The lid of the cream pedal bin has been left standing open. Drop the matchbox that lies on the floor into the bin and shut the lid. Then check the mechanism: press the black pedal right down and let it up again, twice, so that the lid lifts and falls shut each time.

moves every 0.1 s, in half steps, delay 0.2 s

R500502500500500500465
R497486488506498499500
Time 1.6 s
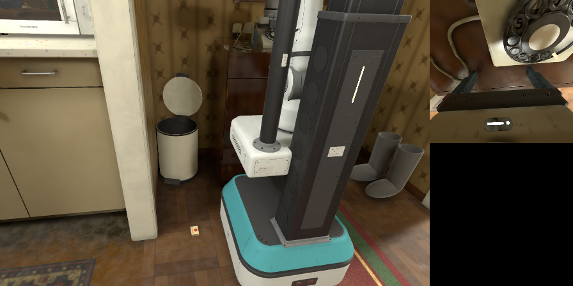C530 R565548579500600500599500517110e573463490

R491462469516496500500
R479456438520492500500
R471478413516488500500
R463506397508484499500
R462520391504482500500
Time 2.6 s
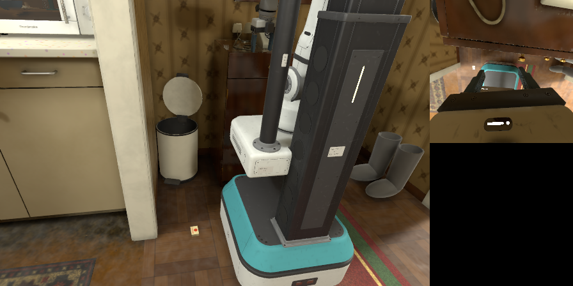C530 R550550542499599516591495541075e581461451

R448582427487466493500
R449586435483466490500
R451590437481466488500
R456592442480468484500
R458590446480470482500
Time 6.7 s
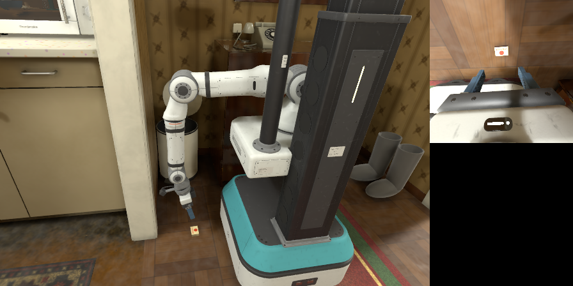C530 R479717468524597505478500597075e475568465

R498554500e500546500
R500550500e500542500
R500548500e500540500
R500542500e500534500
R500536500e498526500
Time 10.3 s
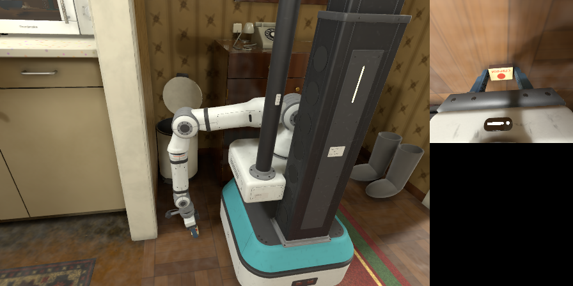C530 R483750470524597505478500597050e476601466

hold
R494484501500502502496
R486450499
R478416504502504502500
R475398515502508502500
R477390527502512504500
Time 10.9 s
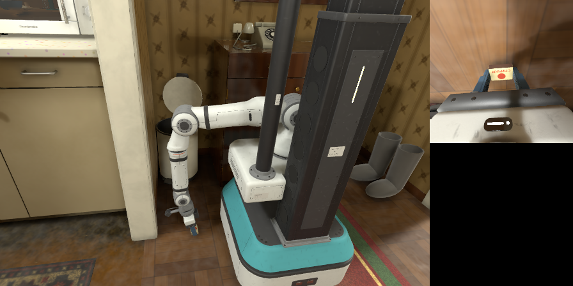C530 R481743470523597505479500598048e475592466

R478390537503514506500
R481394544503516506500
R481398550503518506500
R482400556501520508500
R482402562503520510500
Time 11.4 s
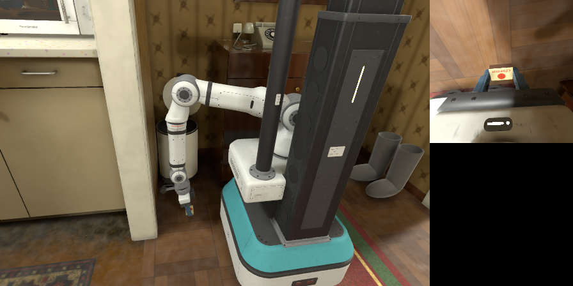C530 R476715478519598505490497599048e478564475

R483406566503520512500
R483408568505520512500
R485408570505522512500
R483406570505522514500
R483408572506522515500
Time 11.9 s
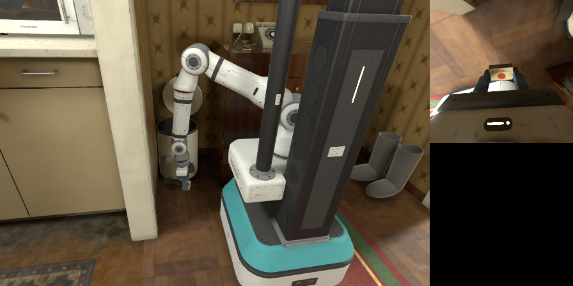C530 R472690494510599505509494599048e489541488

R482412576506520515500
R481418582508520515500
R479422587508522517500
R476428593508522517500
R472436599508522517500
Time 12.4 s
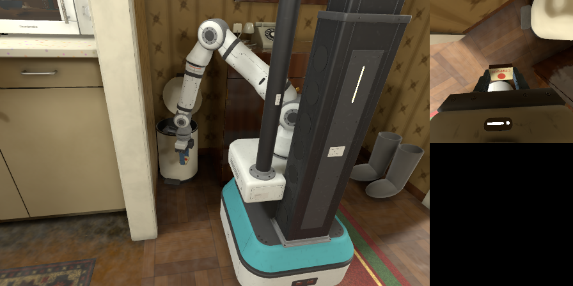C530 R468667514498600509528492596048e504523496

R471448604510522517500
R469458610510524515500
R468470614510522515500
R466482616509522513500
R466494616509520513500
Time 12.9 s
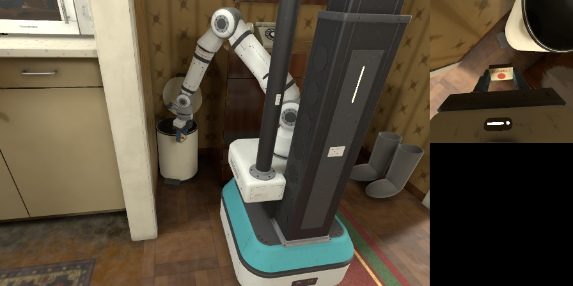C530 R461653540486597518548491587048e512519505

R466506616509520511500
R466518614509518511500
R466532612507516509500
R471548604507514507500
R475566589505514506500
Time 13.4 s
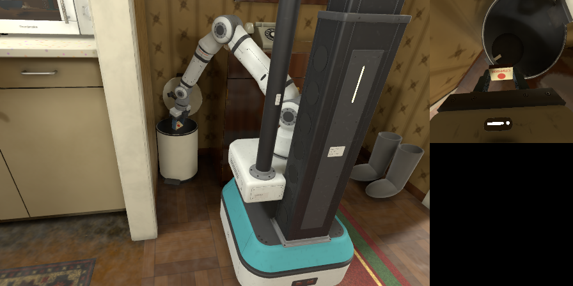C530 R452653570480594528563490577048e511529518

R481574564502512504500
R486570542500508502500
R492552521500504500500
hold
R500510500
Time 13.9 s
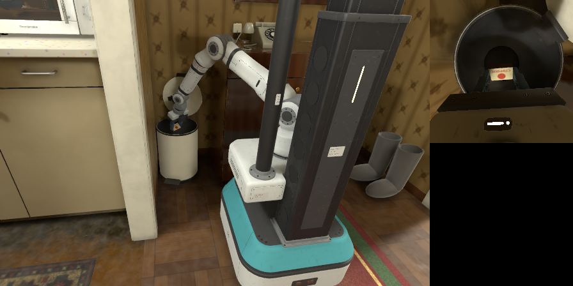C530 R448668587480593531571491570048e506547528

hold
hold
hold
R500500500500500500521
hold
hold
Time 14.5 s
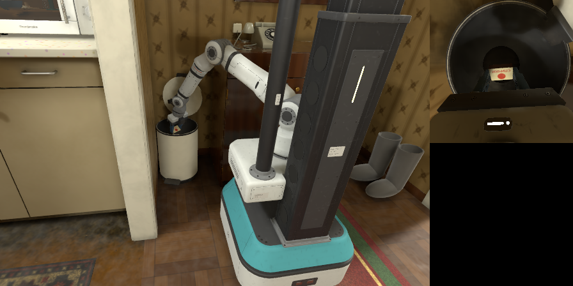C530 R447670588481593531571491570048e506548528

hold
hold
hold
R500496500500502500500
R501466506500510502500
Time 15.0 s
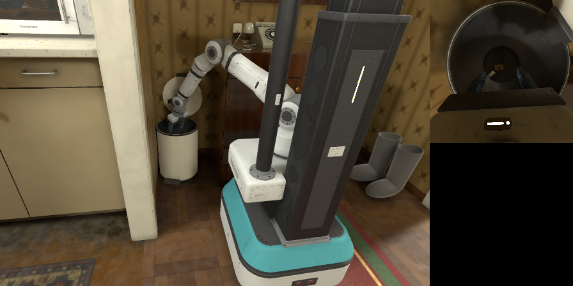C530 R447670588481593531571491570069e506548528

R501430512498520504500
R502400518497526506500
R504390520497528508500
R505384526499528510500
R505386532499530510500
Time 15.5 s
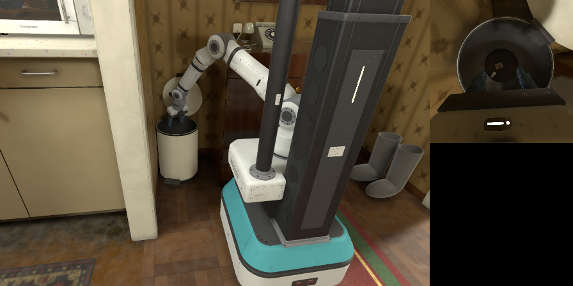C530 R448655590482593533580495560069e510537525

R504388538499530512500
R505390544499530514500
R505392550499530514500
R508396555500532516500
R508398561500532516500
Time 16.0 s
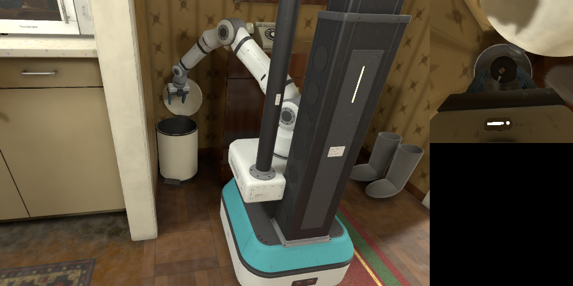C530 R449625599481591537593505537069e519525522

R509402567500532518500
R510410571502530518500
R509418569502528518500
R508434561500526516500
R505452550499522512500
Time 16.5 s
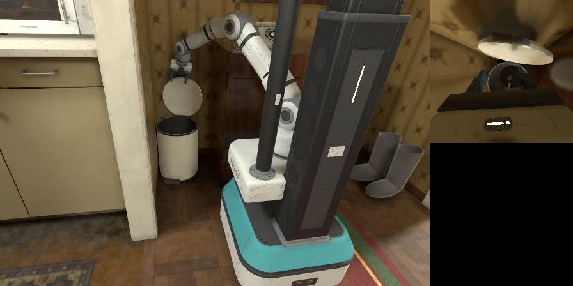C530 R452600616478588543598519511069e524523525

R505474530501512506500
hold
R500500500
hold
hold
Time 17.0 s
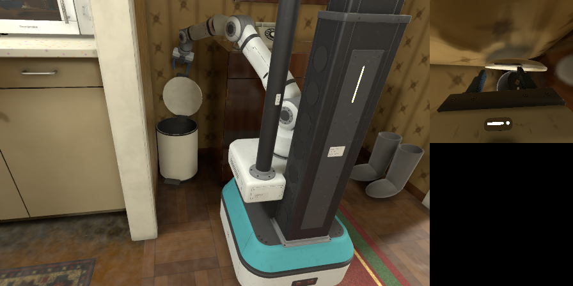C530 R453591624477586545597526498069e525525528

R506498521498498498460
R513494545496498496460
R516500557498498498460
R513510549502500500460
R508526533502502502460
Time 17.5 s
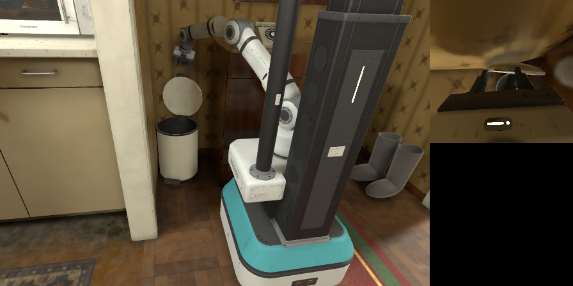C530 R455590631478587543597524499050e524531533

R504540518502502502460
R500544500502500502500
R499540486
R497526470
R496512458
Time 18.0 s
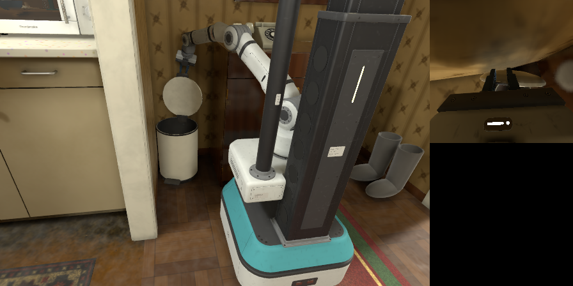C530 R456599635478586545597526499014e524534535

R495504452
R495504450
R492504445500502500500
R492506439
R490510429500500500500
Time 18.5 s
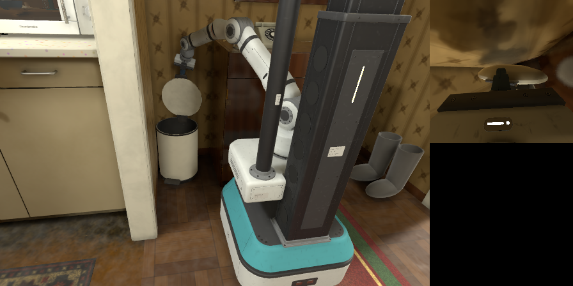C530 R454600623478586545597526499000e524525528

R489516419
R489520413
R489524411
R489526411498498500500
R486526409496496500500
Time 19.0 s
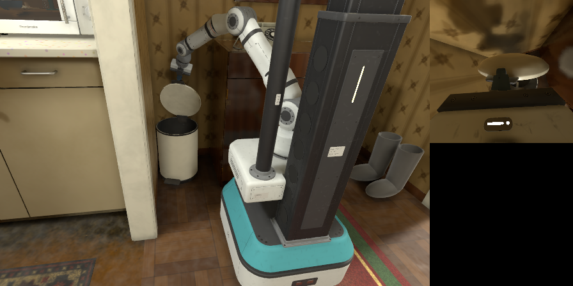C530 R451604603477586546597526499000e525516517

R486526407496494500500
R484528403498492500500
R483532395496490500500
R480536389496490500500
R480544389494490501500
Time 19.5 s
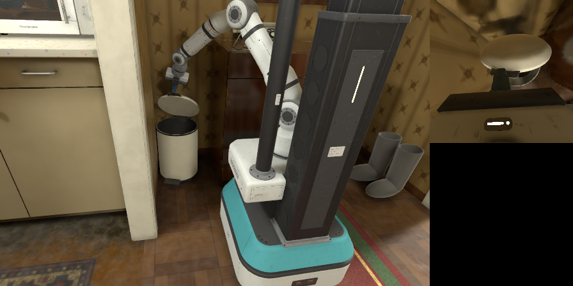C530 R447610579474587542596527504000e524510506

R483556395494490501500
R490574409492492499500
R496592422489494495500
R500606440489496491500
R503612451491498491500
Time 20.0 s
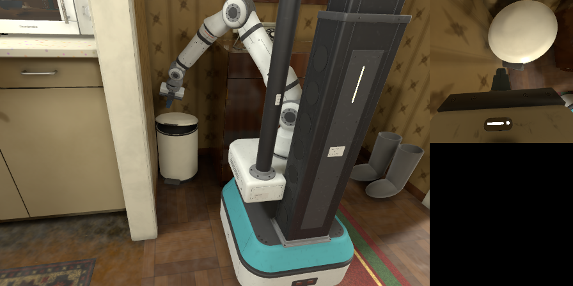C530 R444626554472589535596526509000e518511500

R508616463491500491500
R509618471491502489500
R510620479491502489500
R510620485493504491500
R513620489493506491500
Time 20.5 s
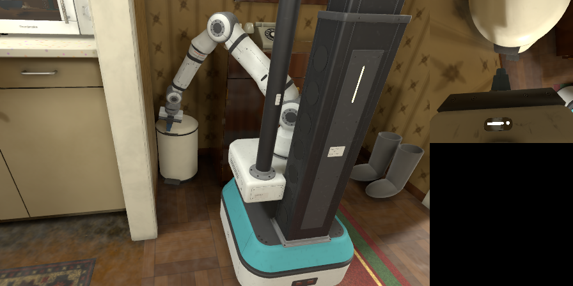C530 R445655545481594528598518507000e505526503

R511620493495506490500
R510620497497506492500
R508620499497506492500
R507620505499508492500
R505620510501510494500
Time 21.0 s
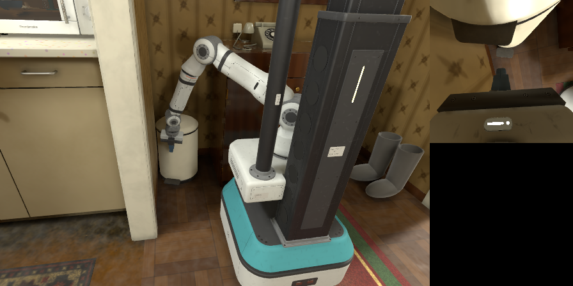C530 R447685543490596525599510501000e493548509

R506618515504510496500
R504616520506510495500
R505612524508510495500
R503606526508510497500
R503588524508510499500
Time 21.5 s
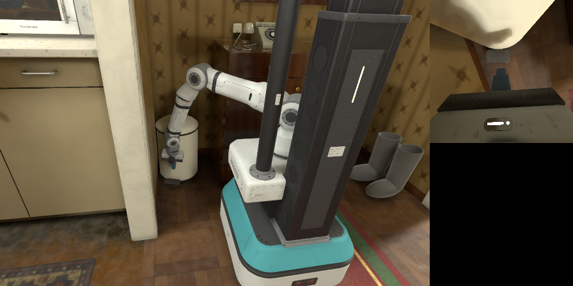C530 R449715547498596528600505493000e486576512

R500566520508508501500
R497536512
R499514506
hold
R500502500
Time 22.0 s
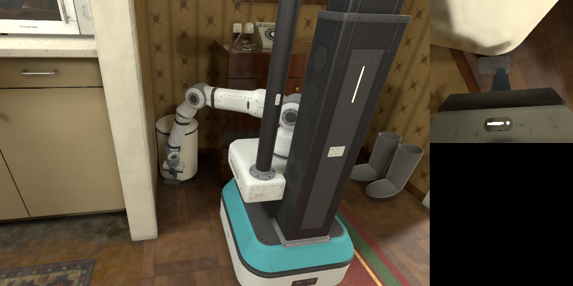C530 R449729551500595533599505488000e486591513

hold
R498514502
R499534506
R501550508
R499546508
R498538504
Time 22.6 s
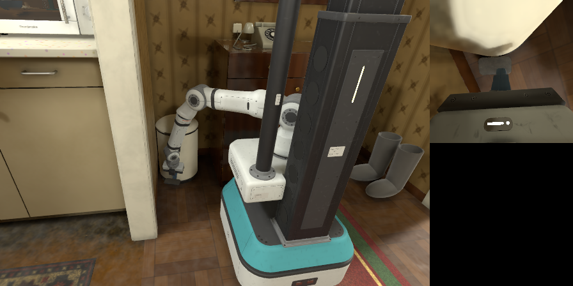C530 R449733552500595533599505488000e487597513

R498532502
R500530500
R500534500
R500538500
R500536500500500500500
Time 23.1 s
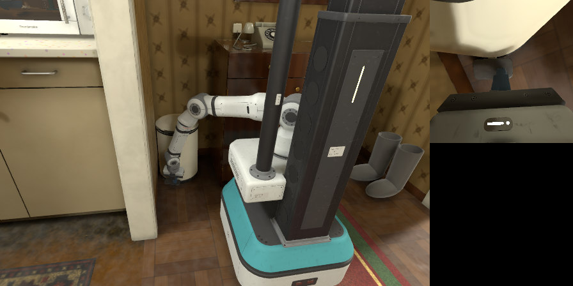C530 R449740553500594533599505488000e488604513

R500532500
R500526500
R500522500
R500520500
R500518500
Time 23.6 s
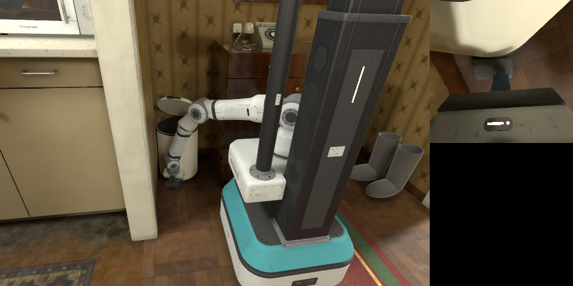C530 R449744553500594533599504488000e488609513

R500516500
R500516500
hold
R500514498
hold
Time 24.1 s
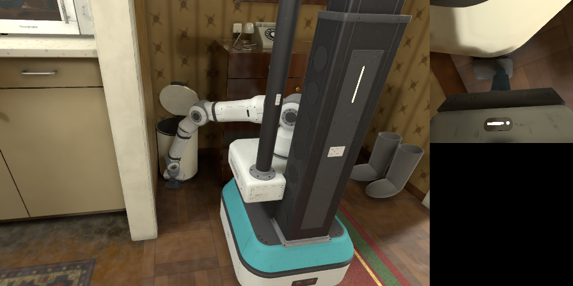C530 R449746553500594533599504488000e489611513

hold
R500498498
R500482498
R498464500
R498456502
R500464502
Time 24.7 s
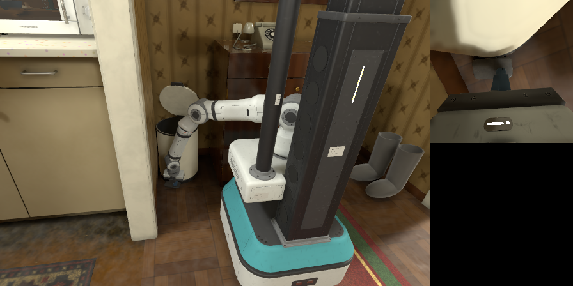C530 R449742553500594533599505488000e488606513

R502474500
R500488500
R498496500
hold
hold
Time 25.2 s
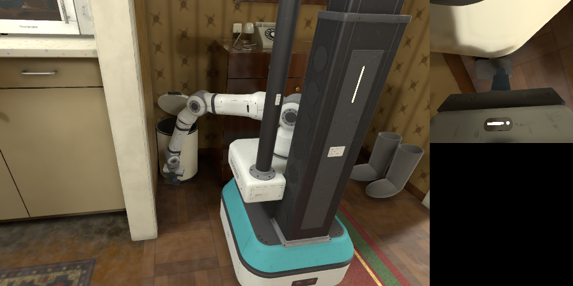C530 R449736553500594533599505488000e487600514

hold
hold
hold
hold
hold
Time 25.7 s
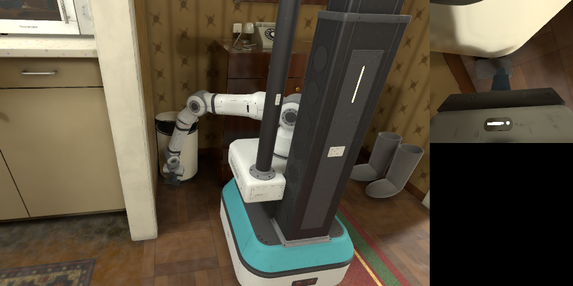C530 R449736553500594533599505488000e487600513

hold
hold
R500510500
R500520500
R500526500
R500526500
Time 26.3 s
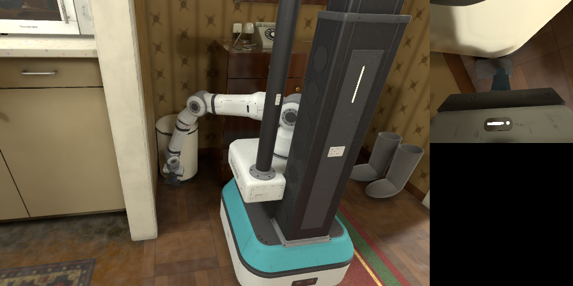C530 R449738553500594533599505488000e487601513

R500530500
R500538500
R500538500
R500536500
R500530500
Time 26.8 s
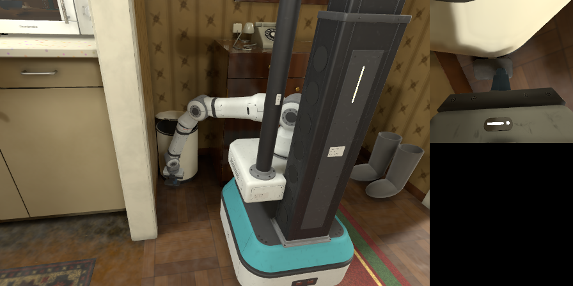C530 R449742553500594533599504488000e488606513

R500526500
R500522500
R500520500
R500518500
R500516500
